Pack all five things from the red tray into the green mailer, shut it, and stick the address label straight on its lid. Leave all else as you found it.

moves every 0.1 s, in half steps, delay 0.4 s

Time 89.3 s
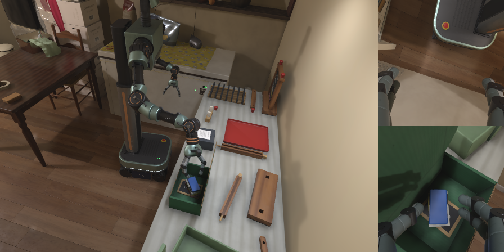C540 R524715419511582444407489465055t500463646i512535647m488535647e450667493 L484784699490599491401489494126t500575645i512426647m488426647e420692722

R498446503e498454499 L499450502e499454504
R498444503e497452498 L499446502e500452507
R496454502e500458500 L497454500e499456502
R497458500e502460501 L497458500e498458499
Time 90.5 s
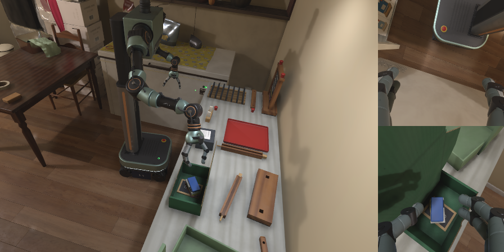C540 R525692419511582444407489465055t500463646i512535647m488535647e450645492 L484761699490599491401489494126t500575645i512426647m488426647e420670723

hold
hold
hold
hold
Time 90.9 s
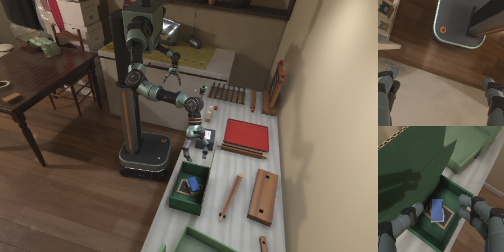C540 R525684419511582444407489465055t500463646i512535647m488535647e450636493 L484753699490599491401489494126t500575645i512426647m488426647e420661723

hold
hold
B500497500
B500491499
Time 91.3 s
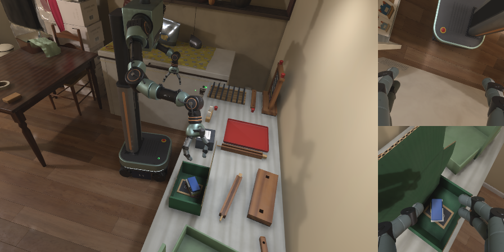C540 R525683419511582444407489465055t500463646i512535647m488535647e450634493 L484751699490599491401489494126t500575645i512426647m488426647e421659722

B499484499
B498478498
L496496495 B498472498
B498466497
B497460497
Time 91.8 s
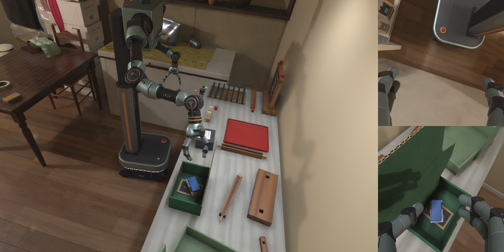C540 R524682418511582444407488465055t500463646i512535647m488535647e450634491 L484751698490599491401489494126t500575645i512426647m488426647e420659720

B496455497
B496451496
R497498498 B496446496
B496442495
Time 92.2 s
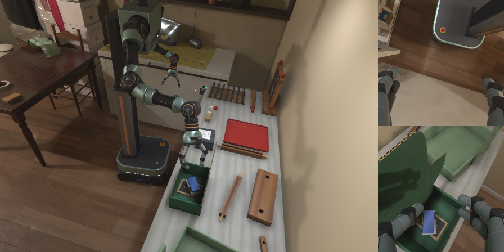C540 R520682404511582444407488465055t500463646i512535647m488535647e447634480 L482751685490599491401489495126t500575645i512426647m488426647e419659709

B495438495
B495435495
B494431495
B494428495
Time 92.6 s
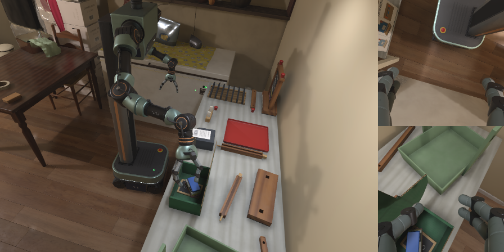C540 R513682382510582444406489466055t500463646i512535647m488535647e441634460 L479751663490599491401489496126t500575645i512426647m488426647e416659689

B494427494
R497498500 B494425494
B494424494
B494426494
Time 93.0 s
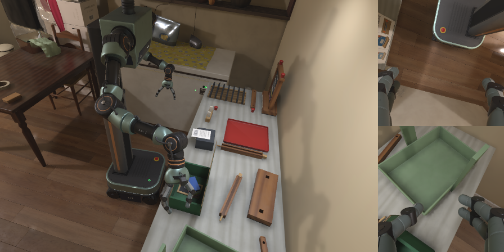C540 R504682353509582444406489468055t500463646i512535647m488535647e433634432 L474751634489599491401489497126t500575645i512426647m488426647e411659662

B494424494
B494425494
B495427494
B495429494
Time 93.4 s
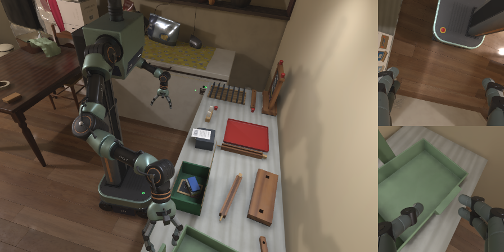C540 R493683320508582444405489470055t500463646i512535647m488535647e424634402 L467751602489599492401489499126t500575645i512426647m488426647e405659632

B495432495
B495435495
B495439496
B495444496
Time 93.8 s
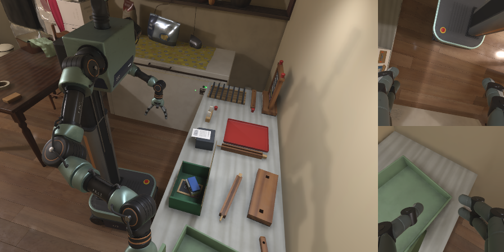C540 R481683288507582443405489471055t500463646i512535647m488535647e413634371 L461751571489599492401489501126t500575645i512426647m488426647e399659601

B496446496
B496451496
B497457496
B497462497
